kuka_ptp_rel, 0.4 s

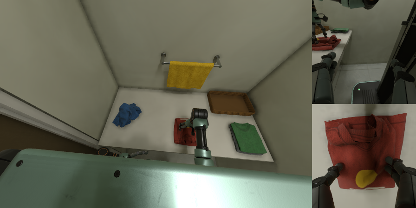R joints -2 -6 99 -6 -96 -88, 404 -209 43, 0 0 -100, 5 100 0, 100, tips 0 -59 146, 12 57 147, -12 58 146. L joints -36 14 95 89 -88 -31, 141 88 83, -12 -97 -22, -99 12 0, 126, tips 0 74 146, 12 -73 147, -12 -73 147. Torso joints 842. Base. Head 5 57. Camera 121 6 790, 54 5 -84, 9 -100 0

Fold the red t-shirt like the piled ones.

R: PTP_REL {A1 0.08, A2 -0.03, A3 -0.86, A4 -0.01, A5 0.78, A6 0.08}
R: GRIP(100.3)
L: GRIP(126.0)
